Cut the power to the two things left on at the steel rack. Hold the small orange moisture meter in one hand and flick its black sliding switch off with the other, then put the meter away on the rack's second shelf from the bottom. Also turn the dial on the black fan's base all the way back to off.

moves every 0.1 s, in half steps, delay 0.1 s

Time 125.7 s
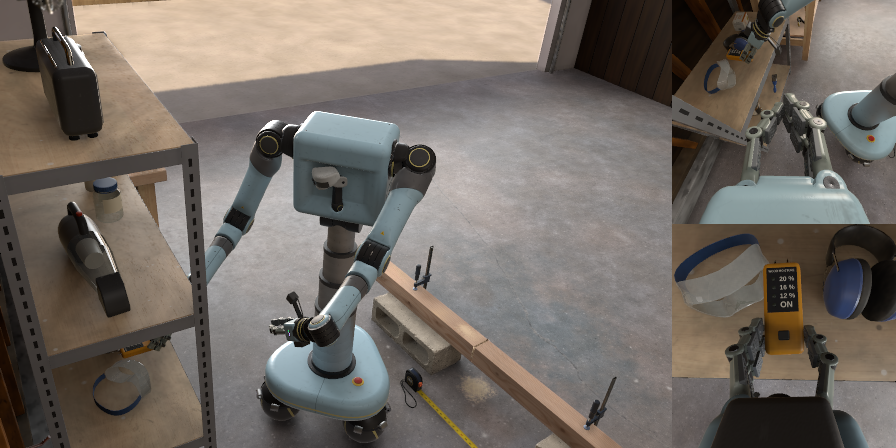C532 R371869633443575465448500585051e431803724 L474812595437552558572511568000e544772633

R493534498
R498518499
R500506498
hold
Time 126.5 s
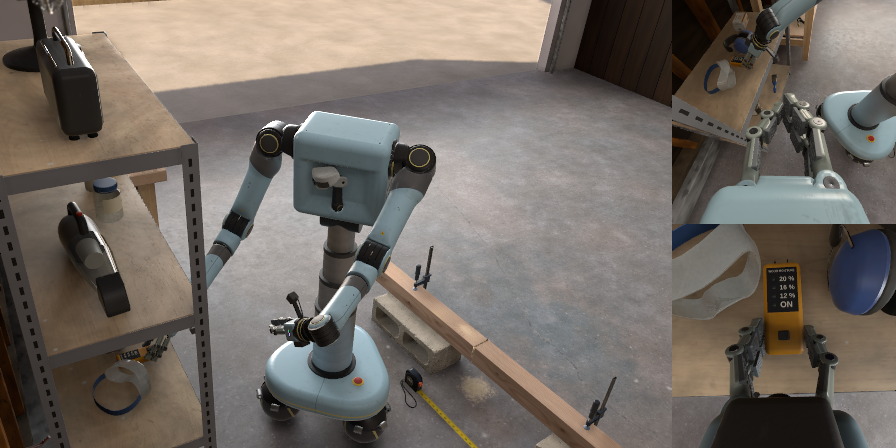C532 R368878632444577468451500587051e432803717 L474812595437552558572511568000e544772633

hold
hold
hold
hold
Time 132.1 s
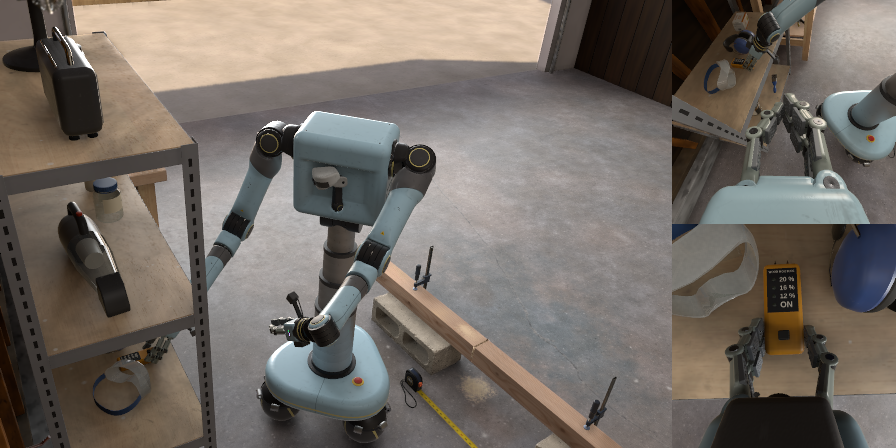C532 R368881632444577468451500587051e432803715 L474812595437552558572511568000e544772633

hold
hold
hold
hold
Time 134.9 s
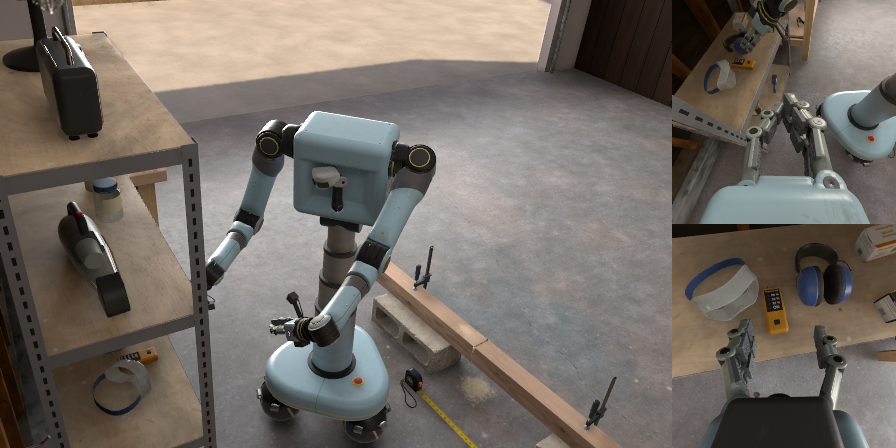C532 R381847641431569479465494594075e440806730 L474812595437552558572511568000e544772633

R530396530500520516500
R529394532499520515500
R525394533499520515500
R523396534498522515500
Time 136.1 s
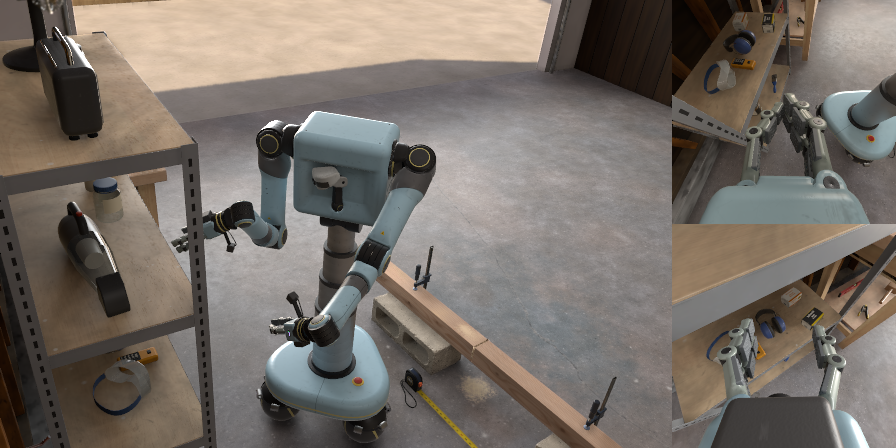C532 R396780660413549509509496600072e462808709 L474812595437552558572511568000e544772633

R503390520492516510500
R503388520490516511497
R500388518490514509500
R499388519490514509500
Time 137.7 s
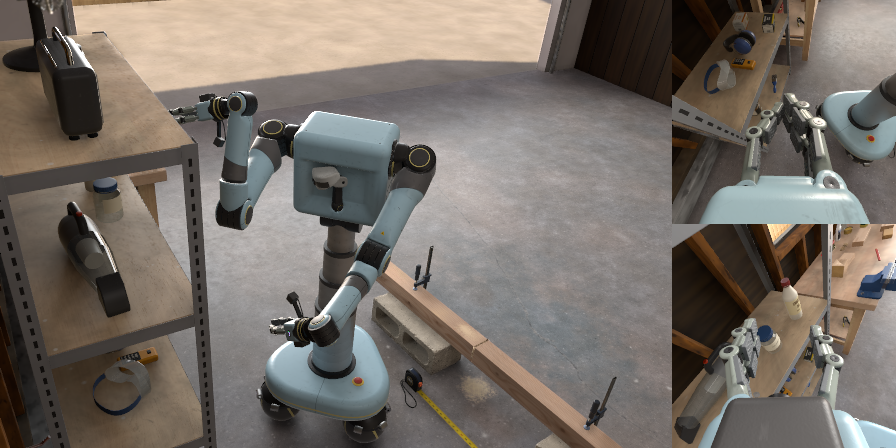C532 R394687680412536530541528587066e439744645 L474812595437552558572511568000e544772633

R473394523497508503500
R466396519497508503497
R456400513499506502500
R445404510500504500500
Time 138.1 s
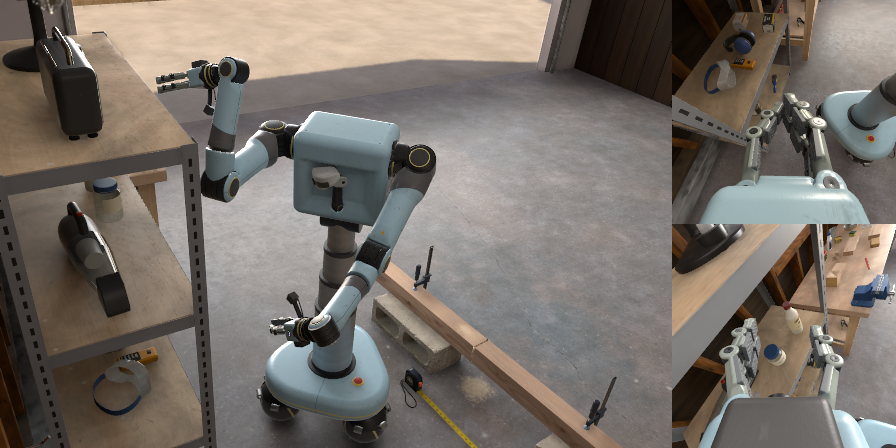C532 R389665685413536534546531583066e429721646 L474812595437552558572511568000e544772633

R435412506500504498500
R426422500501504496500
R417432496503502495500
R407442492503500495500
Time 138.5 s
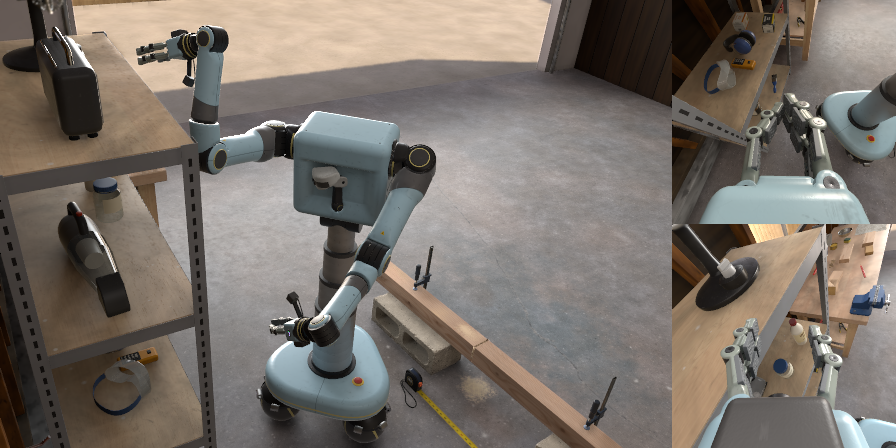C532 R376647686416539538550530581063e420703653 L474812595437552558572511568000e544772633

R401454490500500494500
R398464486500500494497
R395476483500498494500
R397488482500498494500
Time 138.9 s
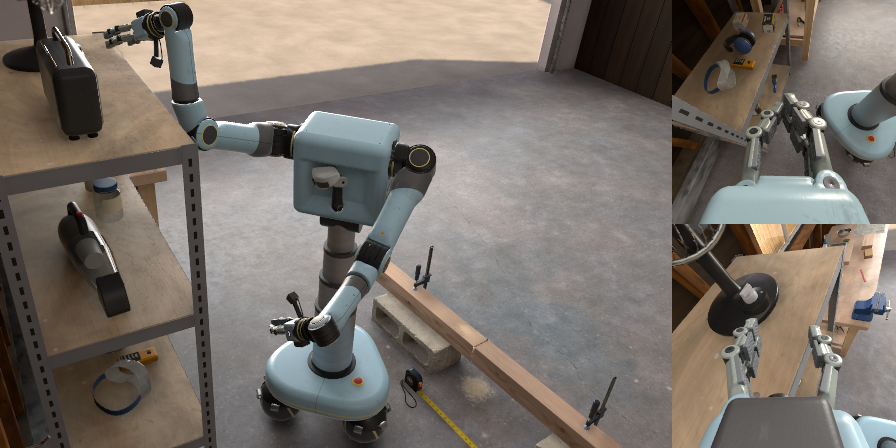C532 R355637684419544540554526580061e413690663 L474812595437552558572511568000e544772633

R405496482501498496500
R424500484501496498500
R448500488
R469500491
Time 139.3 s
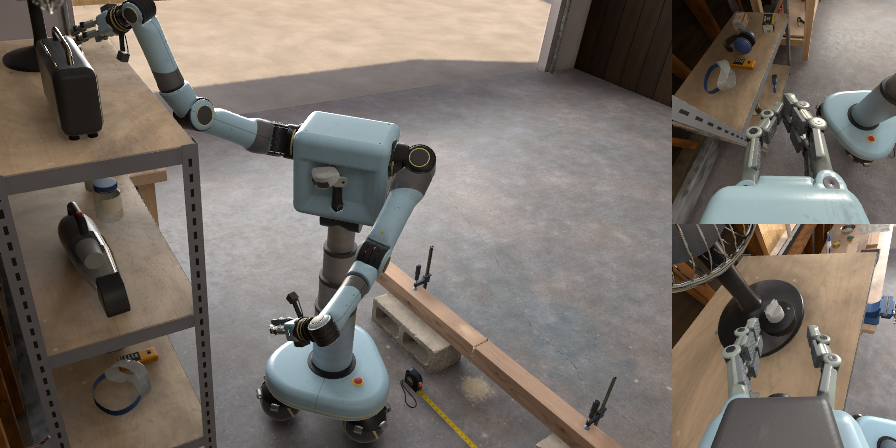C532 R336635681422547540555523580060e410681672 L474812595437552558572511568000e544772633

hold
hold
R500498500
hold
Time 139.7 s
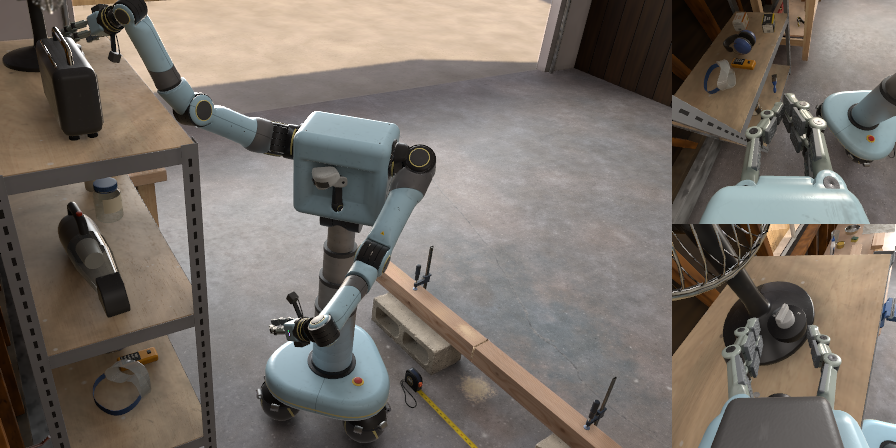C532 R332636680421547539554523581060e409680673 L474812595437552558572511568000e544772633

hold
hold
hold
hold
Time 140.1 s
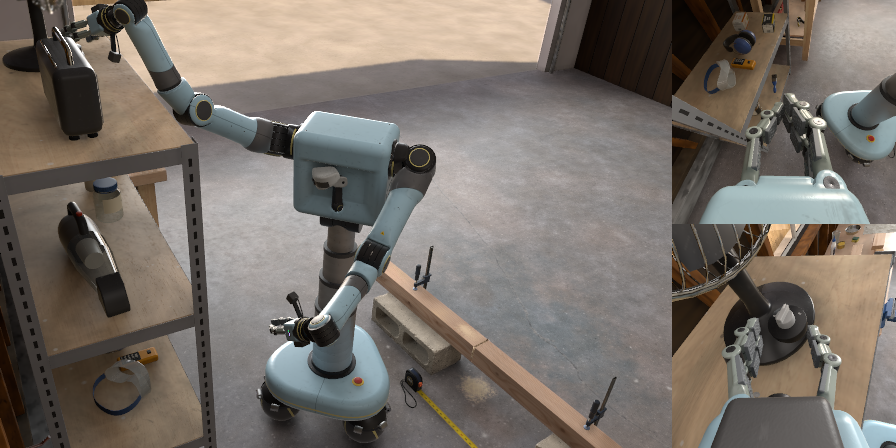C532 R331636680421547539554523581060e409680673 L474812595437552558572511568000e544772633

hold
hold
hold
hold
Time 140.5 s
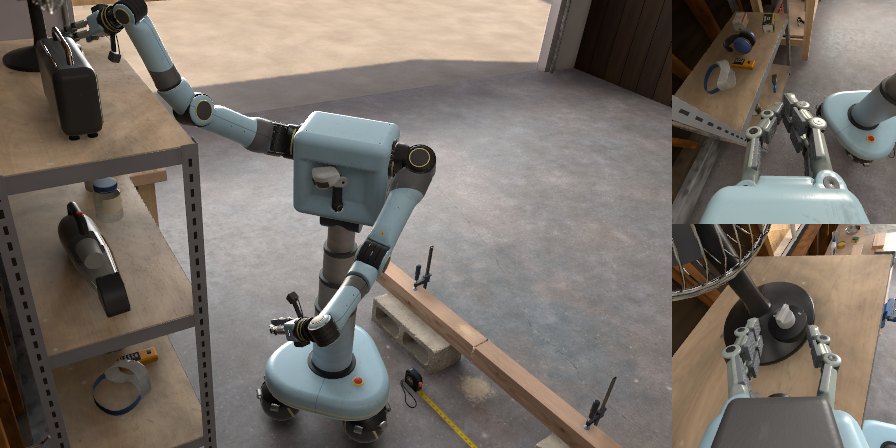C532 R331636680421547539554523581060e409680673 L474812595437552558572511568000e543772633

hold
hold
hold
hold
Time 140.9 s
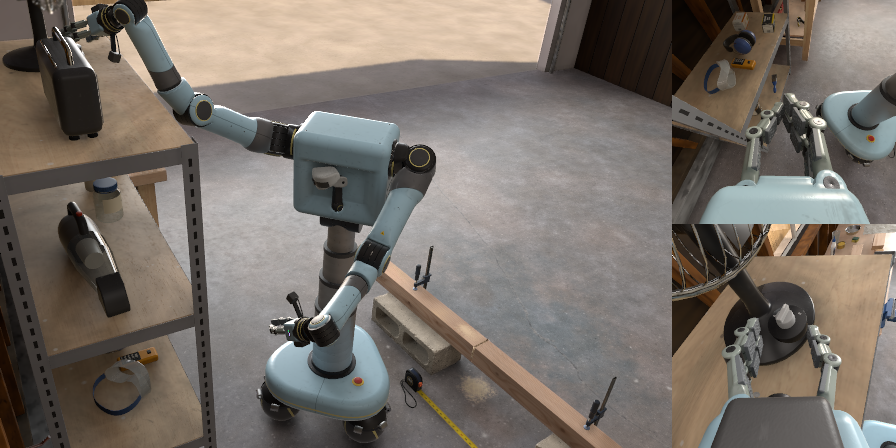C532 R331636680421547539554523581060e409680673 L474812595437552558572511568000e544772633

hold
hold
hold
hold
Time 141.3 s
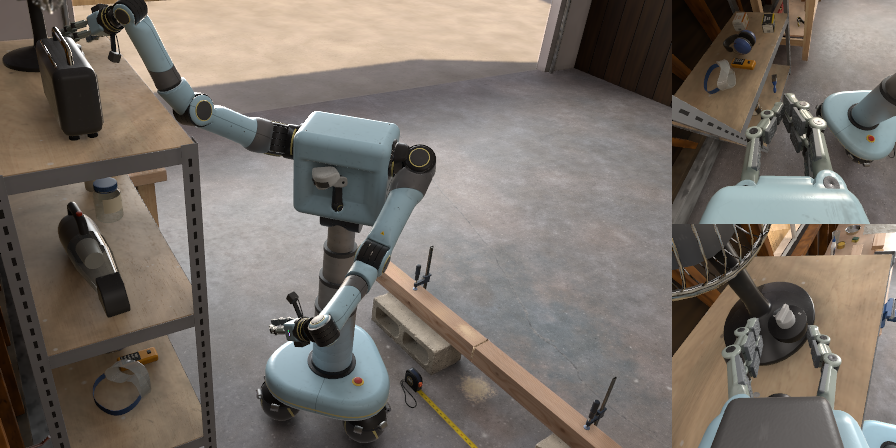C532 R331636680421547539554523581060e409680673 L474812595437552558572511568000e544772633

hold
hold
hold
hold
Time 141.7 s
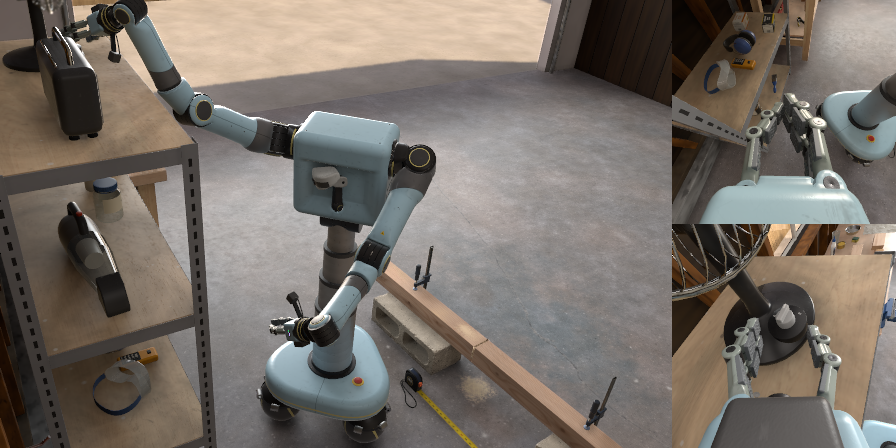C532 R331636680421547539554523581060e409680673 L474812595437552558572511568000e544772633

hold
hold
hold
hold
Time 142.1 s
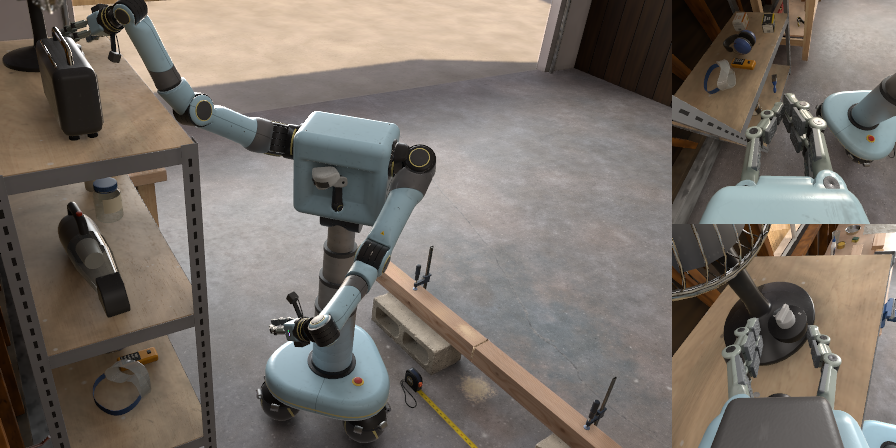C532 R331636680421547539554523581060e409680673 L474812595437552558572511568000e544772633

hold
hold
R497500505
R494500508500500500497
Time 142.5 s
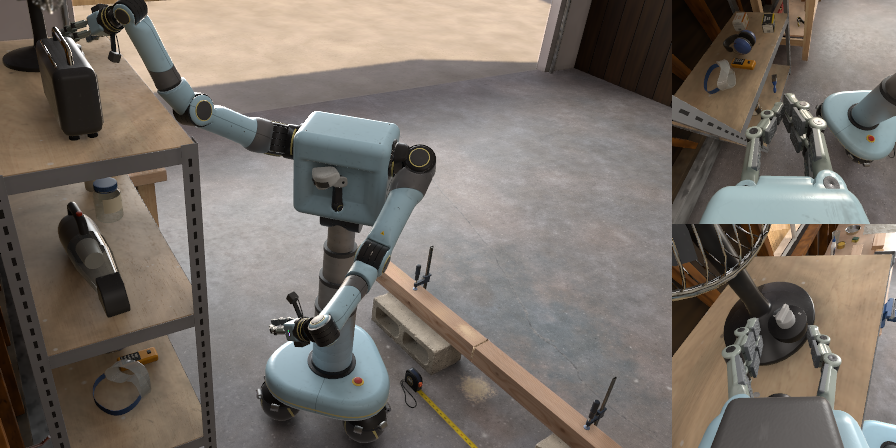C532 R331636680421547539554523581060e409680673 L474812595437552558572511568000e544772633

R485500514
R478502518500498500492
R474504521
R474504521
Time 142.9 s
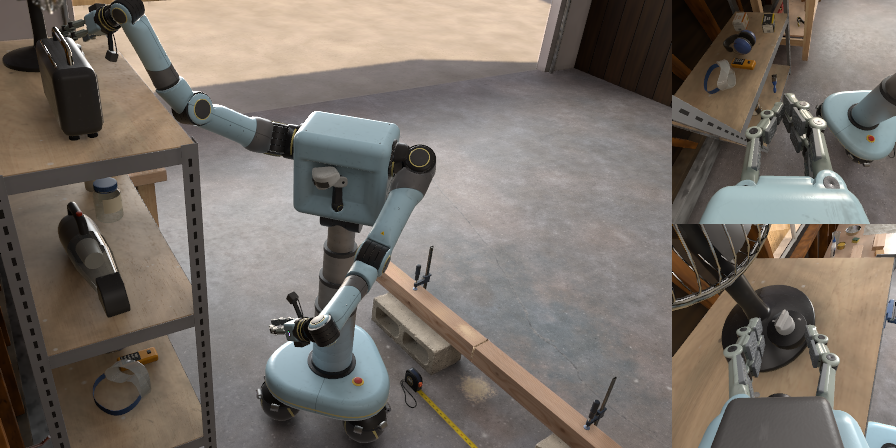C532 R328636682421547539554523581052e407679675 L474812595437552558572511568000e544772633

R477504516
R484504512
R489504507
R495502503
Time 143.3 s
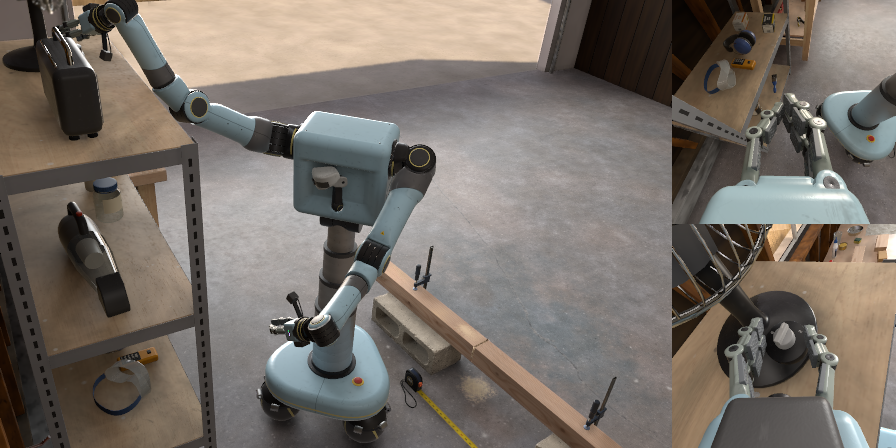C532 R323637685421547539553523581052e405680678 L474812595437552558572511568000e544772633

R499500502
R500498502500500500460
R502498501500500500460
R502498500500500500460
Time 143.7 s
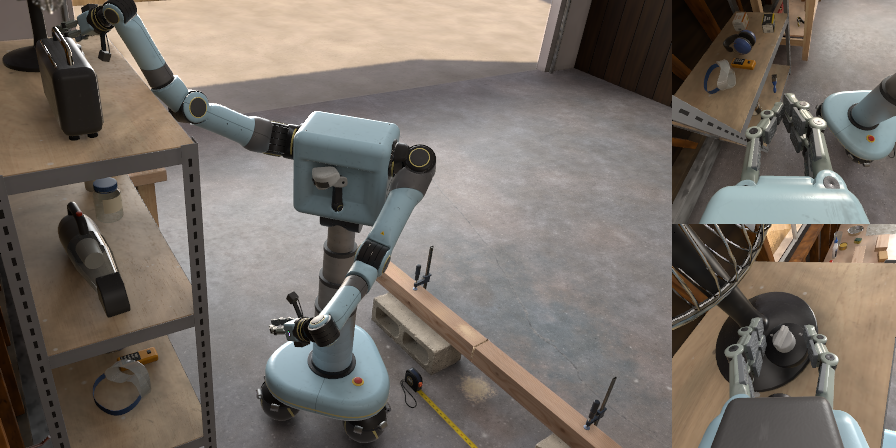C532 R322637686421547539553523582051e405680678 L474812595437552558572511568000e544772633

hold
hold
hold
hold
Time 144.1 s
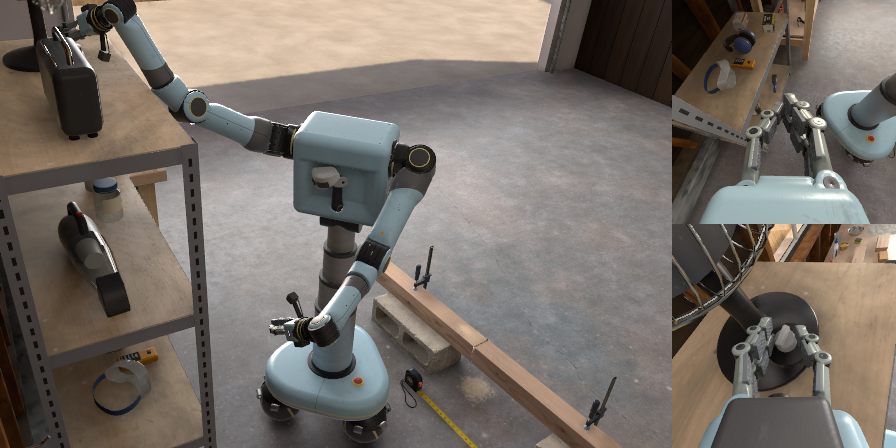C532 R322637685420547539553523582030e405679678 L474812594437552558572511568000e544772633

hold
hold
R501500504500496500500
R501500504500492500500
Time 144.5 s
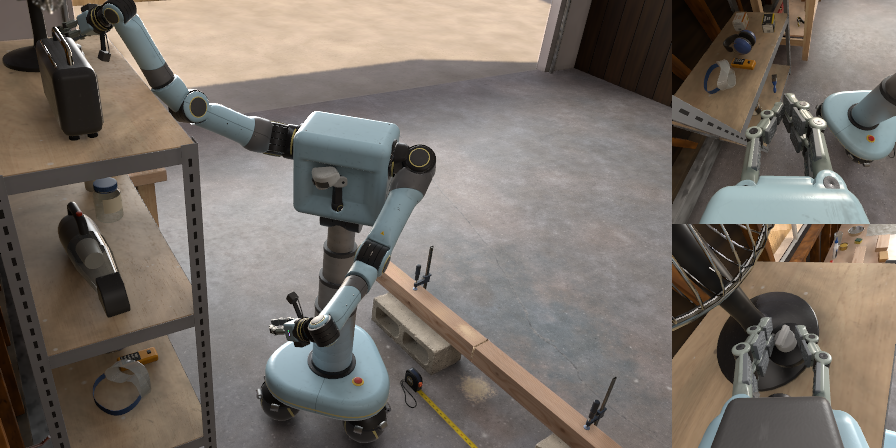C532 R322637685420547539553523582030e405679678 L474812594437552558572511568000e544772633

R501500504500484500500
R501500504500476500500
R501500504500470498500
R501500504500468498500
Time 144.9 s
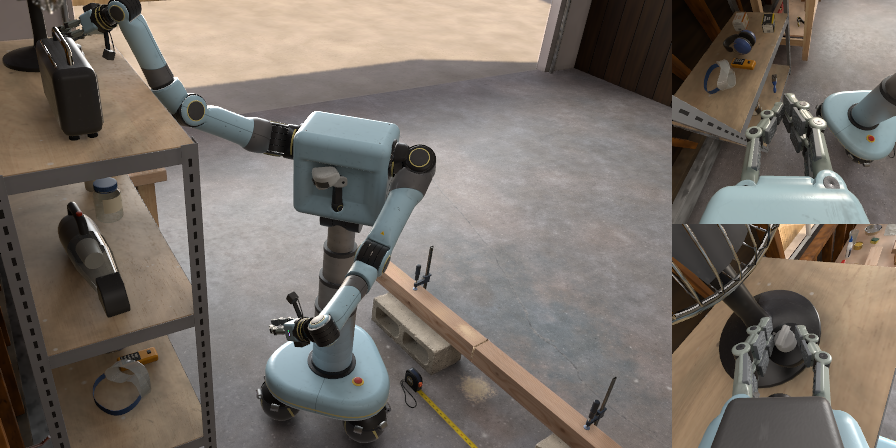C532 R322637685416547528542523588030e403683678 L474812595437552558572511568000e544772633

R501500504500466500500
R500500502500466500500
R500500502500466500500
R500500502500464500500
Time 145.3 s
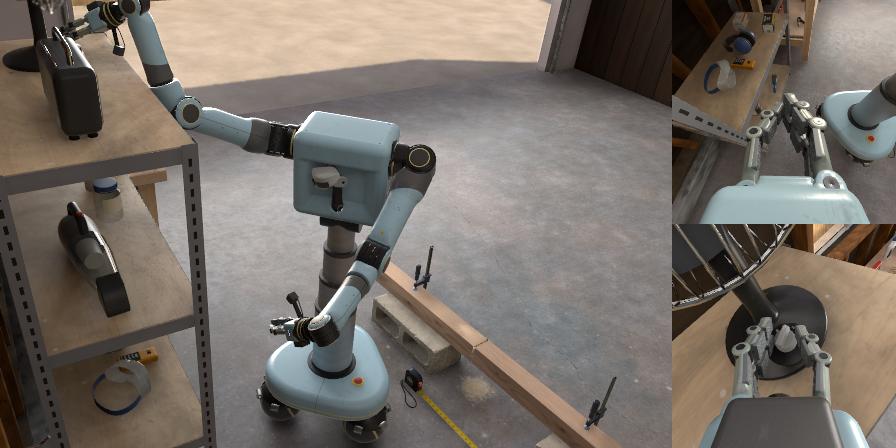C532 R322637686412547506519523595030e399685680 L474812595437552558572511568000e544772633

R500500502500464500500
R500500500500464500500
R500500500500464500500
R500500500500464500500
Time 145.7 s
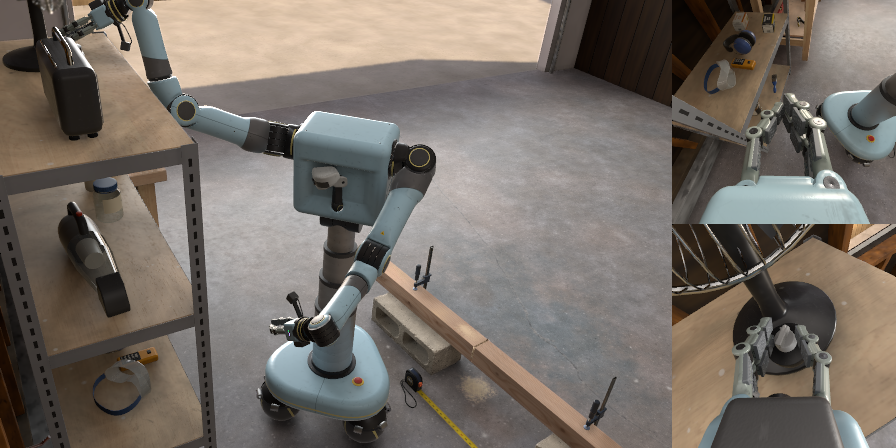C532 R322637686413547482492523597030e395686686 L474812595437552558572511568000e544772633

R502502500500466500500
R501502498500466500500
R501502498501464498500
R501502498501464498500
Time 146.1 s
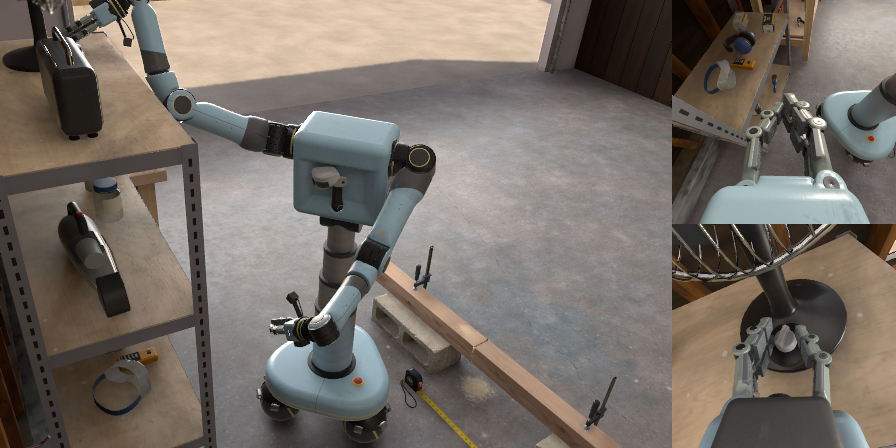C532 R322637686421546460467523591030e392685693 L474812595437552558572511568000e544772633

R501502498501466498500
R501502498500466500500
R501502496500470500500
R501502496501476498500
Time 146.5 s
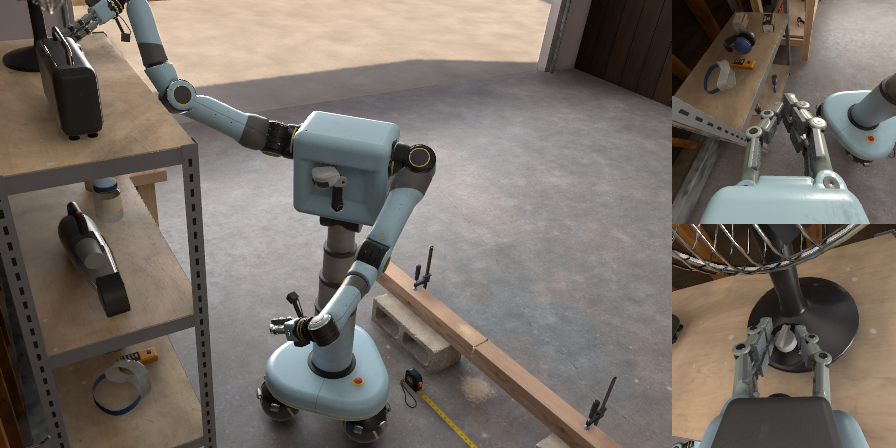C532 R322637686434546440444523580030e391681700 L474812595437552558572511568000e544772633

R503502495501482498500
R503502495501484498500
R503502495502486500500
R503502495500488500500
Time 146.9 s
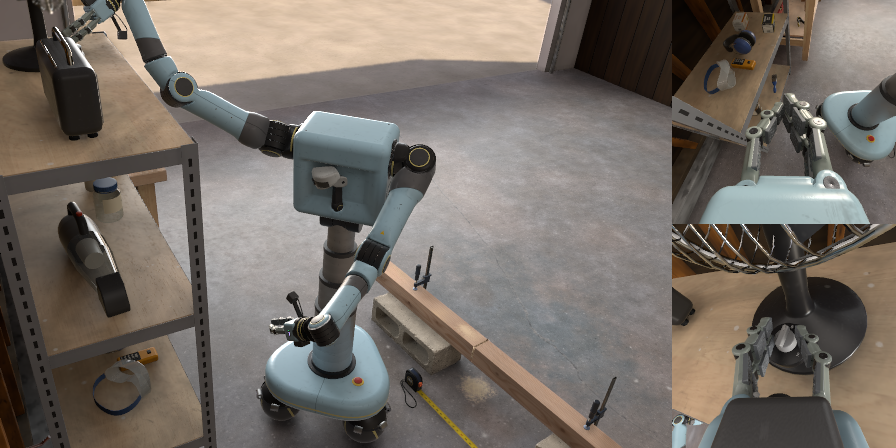C532 R322637686444547431433523570030e392677705 L474812595437552558572511568000e544772633

R503502495500488498500
R503502495501488498500
hold
hold
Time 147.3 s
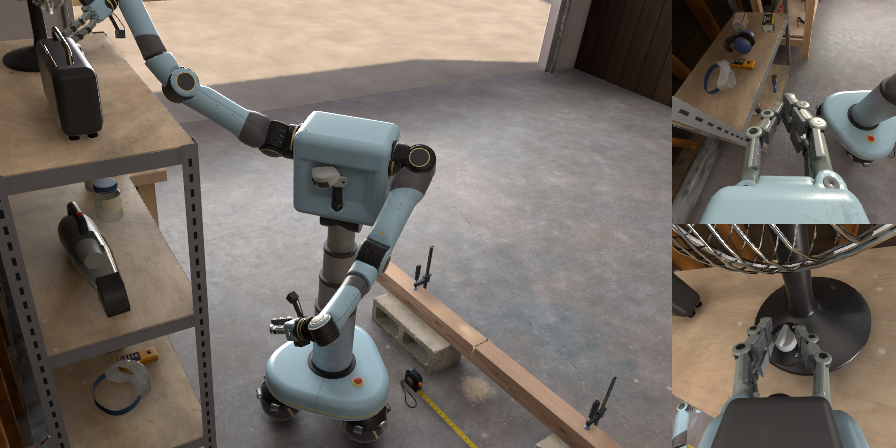C532 R322637686450546427427523565030e393675709 L474812595437552558572511568000e544772633

hold
R502502493500496500500
hold
hold
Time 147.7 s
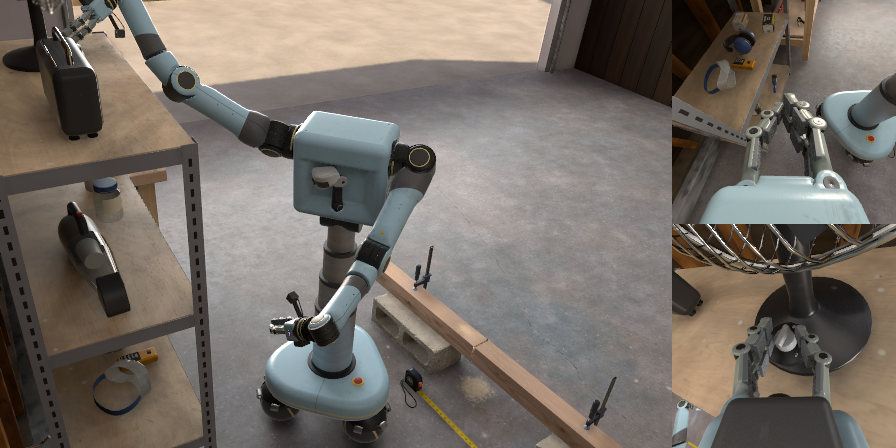C532 R322637686450546427427523564030e393675709 L474812595437552558572511568000e544772633

R501498498500500500500
hold
hold
hold
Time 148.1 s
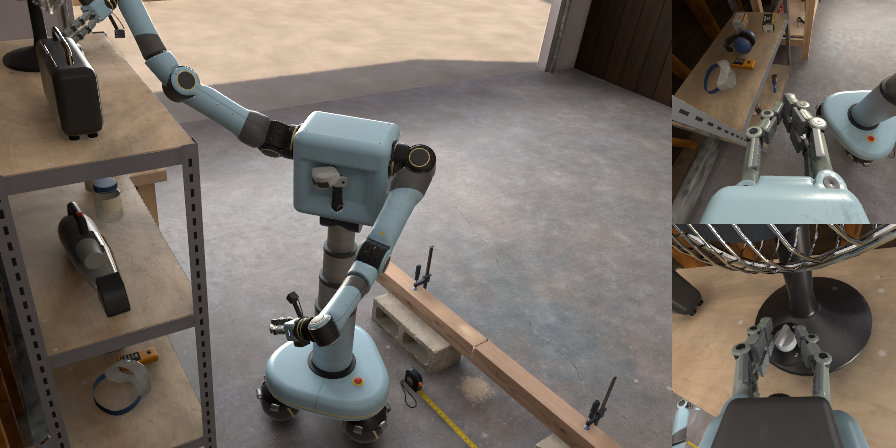C532 R322637686451546426427523564030e393675709 L474812595437552558572511568000e544772633

hold
hold
hold
hold
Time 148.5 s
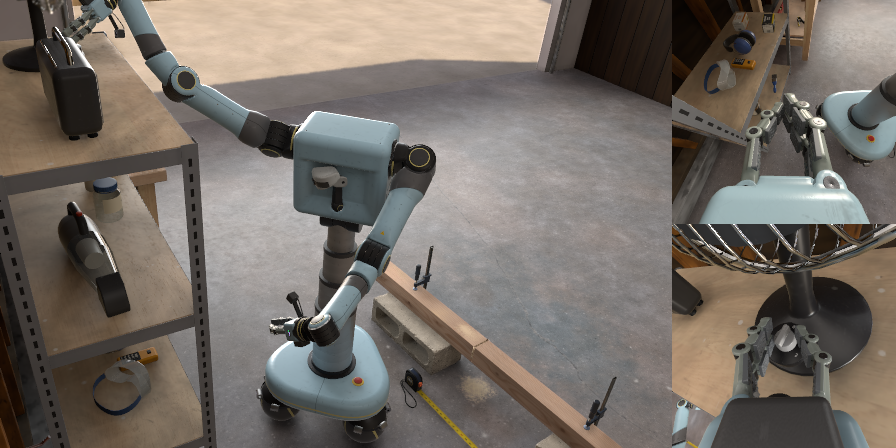C532 R322637686451546426427523564030e393675709 L474812595437552558572511568000e544772633

hold
hold
R501498498500500500531 L502500500500500500540
L502500500500500500540
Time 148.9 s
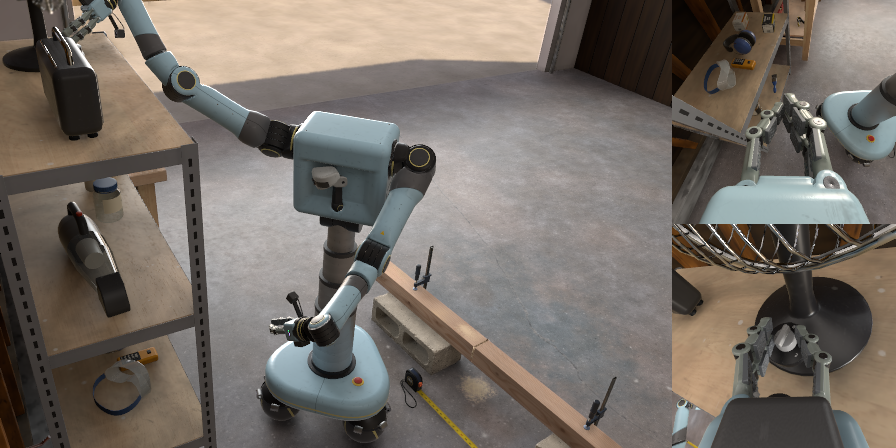C532 R322637686451546426427523564030e393675709 L474812595437552558572511568000e544772633

L500500500500500500540
L500500500500500500540
L500498500500500500540
L502498500500500500540
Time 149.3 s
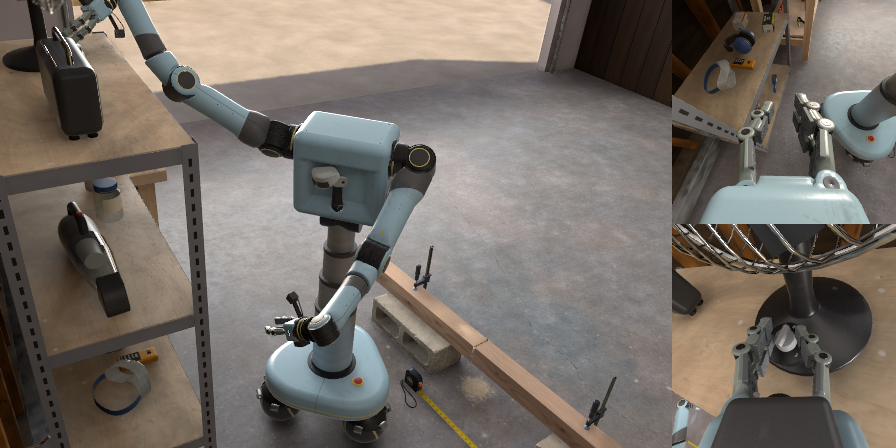C532 R322637686451546426426523564033e393675709 L474812595437552558572511568034e544772633

R500500502 L500498502500500500540
R500500502 L500500502500500500540
L500500500500500500528
hold
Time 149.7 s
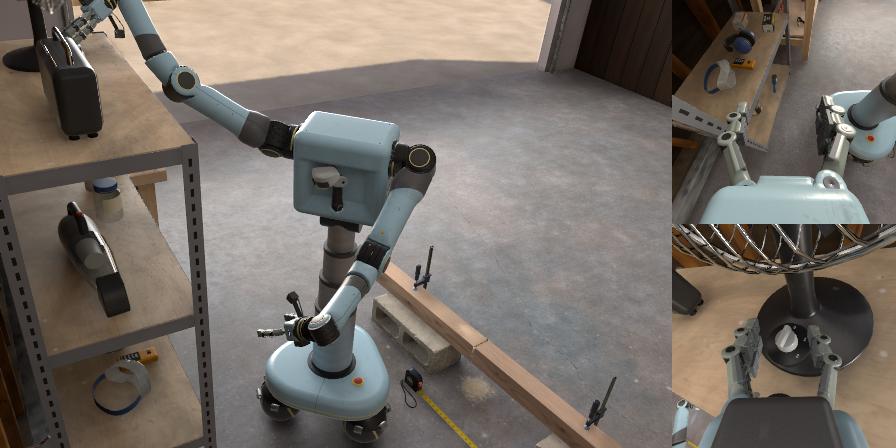C532 R322637685451546427427523564061e393675709 L474812595437552558572511568091e544773633

hold
hold
R502498501500500500504
R505496505
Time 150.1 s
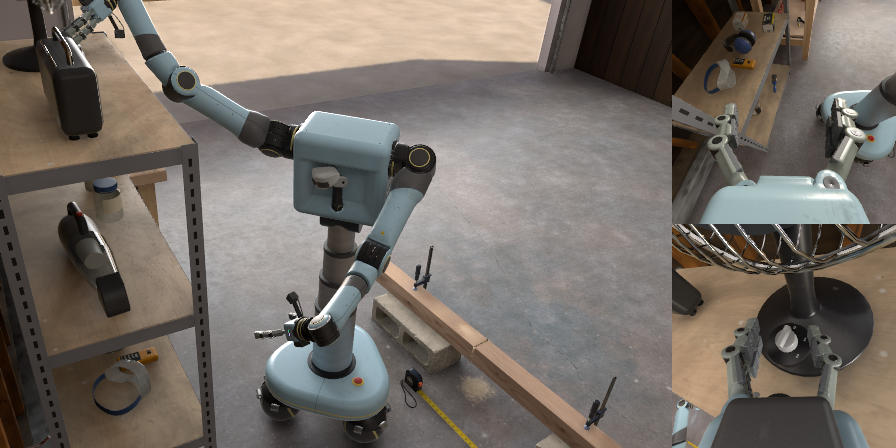C532 R322637685451546427427523564061e393675709 L474812595437552558572511568104e544772633

R509490510497500503512
R515480513491500506500
R522472515485500508512
R528468520478500512500
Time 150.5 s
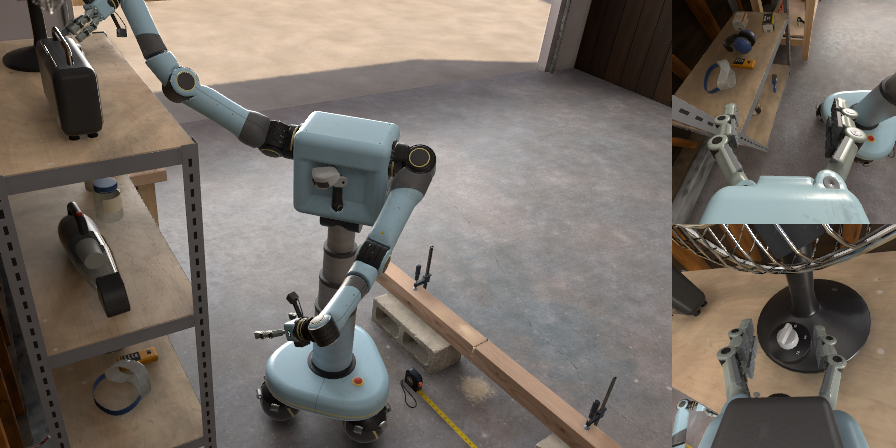C532 R324635687449543425426523563073e392676709 L474812594437552558572511568104e544772633

R531470525473500517515
R536480530472500519500
R544492536471500517516
R556504544475500516500
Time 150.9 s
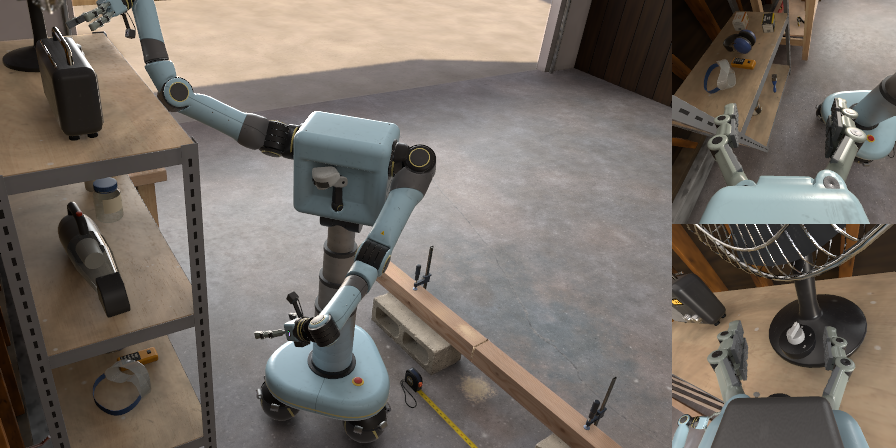C532 R330629692445523420424526559094e387685708 L474812594437552558572511568104e544772633

R563512548481498515500
R563514546484498512500
R555514540488496509500
R540512529493496506500
